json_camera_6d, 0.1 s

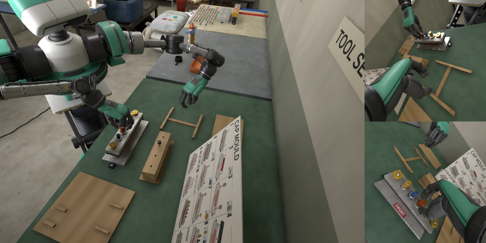R -247 18 815, -4 76 65, 100 -3 9, 27, tips 15 26 124, 24 68 126, 6 68 126, -10 41 59, -22 39 54. L 31 -84 906, -5 71 70, 80 -39 46, 31, tips 15 -24 125, 24 -70 126, 7 -70 126, -10 -40 66, -21 -39 60. Base. Camera 702, 4 -72 -70
{"right": {"position": [-0.247, 0.018, 0.815], "rotation": [-0.084, -0.654, 0.752, 0.996, -0.025, 0.090], "gripper": 0.027, "thumb": [0.015, 0.026, 0.124], "index": [0.024, 0.068, 0.126], "middle": [0.006, 0.068, 0.126], "ring": [-0.010, 0.041, 0.059], "little": [-0.022, 0.039, 0.054]}, "left": {"position": [0.031, -0.084, 0.906], "rotation": [-0.603, -0.580, 0.548, 0.796, -0.393, 0.460], "gripper": 0.031, "thumb": [0.015, -0.024, 0.125], "index": [0.024, -0.070, 0.126], "middle": [0.007, -0.070, 0.126], "ring": [-0.010, -0.040, 0.066], "little": [-0.021, -0.039, 0.060]}, "base": [0.000, 0.000, 0.000]}

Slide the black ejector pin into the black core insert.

{"right": {"position": [-0.246, 0.017, 0.814], "rotation": [-0.084, -0.654, 0.752, 0.996, -0.026, 0.089], "gripper": 0.028, "thumb": [0.015, 0.026, 0.124], "index": [0.024, 0.068, 0.126], "middle": [0.006, 0.068, 0.126], "ring": [-0.010, 0.041, 0.064], "little": [-0.021, 0.039, 0.056]}, "left": {"position": [0.031, -0.084, 0.906], "rotation": [-0.603, -0.580, 0.548, 0.796, -0.393, 0.460], "gripper": 0.031, "thumb": [0.015, -0.024, 0.125], "index": [0.024, -0.070, 0.126], "middle": [0.007, -0.071, 0.126], "ring": [-0.010, -0.040, 0.066], "little": [-0.021, -0.039, 0.059]}, "base": [0.000, 0.000, 0.000]}
